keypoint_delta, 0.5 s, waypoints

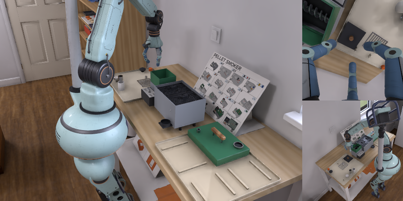R 15 577 1464, 0 100 1, -42 -1 91, 60, tips 0 -45 147, 29 17 147, -30 17 147. Base. Camera 786, 0 50 87, 100 1 0

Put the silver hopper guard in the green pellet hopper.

R478504554487501532516500471t500519497i484491496m518490496 B500500500
